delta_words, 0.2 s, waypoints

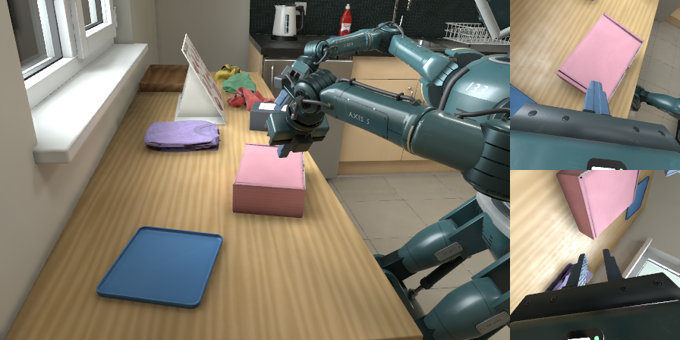R 80 320 1098, -54 64 -55, -3 -66 -75, 30. L 72 328 776, -18 78 60, 95 -1 30, 0. Base. Camera 488, 2 43 90, 100 -4 0

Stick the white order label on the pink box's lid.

R right 11 up 3 away 14 tipnear 13 cw 3 tipleft 2 L right 0
